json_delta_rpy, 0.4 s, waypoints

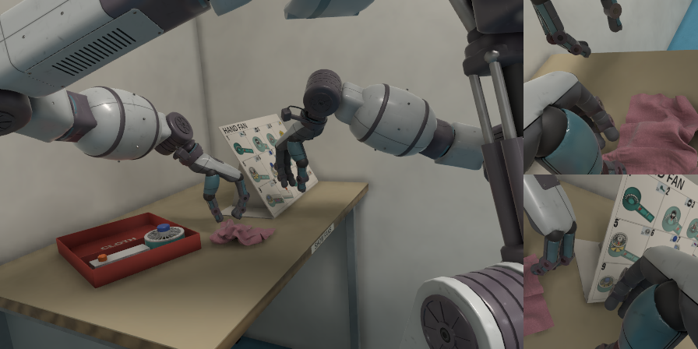R 515 102 118, 0 0 -100, 97 25 0, 47, tips 21 24 154, 30 92 155, 6 92 154. L 546 276 51, 1 0 -100, -21 98 0, 28, tips 21 -34 153, 30 -83 154, 6 -82 154. Base. Camera -432 378 358, 96 -20 -21, -22 -97 -8

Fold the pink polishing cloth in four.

{"right": {"position": {"x": -16.6, "y": 81.8, "z": -42.6}, "rotation": {"roll": 0.2, "pitch": 0.1, "yaw": 6.6}, "thumb": {"thumb_x": 0.2, "thumb_y": 0.1, "thumb_z": 0.0}, "index": {"index_x": 0.0, "index_y": -0.4, "index_z": 0.0}, "middle": {"middle_x": 0.0, "middle_y": -0.4, "middle_z": 0.0}}, "left": {"position": {"x": 9.7, "y": 37.4, "z": 51.7}, "rotation": {"roll": -0.3, "pitch": 0.0, "yaw": 1.7}, "grip": 0.41, "thumb": {"thumb_x": 0.0, "thumb_y": 9.9, "thumb_z": -0.1}, "index": {"index_x": 0.0, "index_y": -8.9, "index_z": -0.1}, "middle": {"middle_x": 0.0, "middle_y": -10.1, "middle_z": 0.0}}, "base": {"forward": 0.1, "left": 0.0, "turn_left": 0.0}}
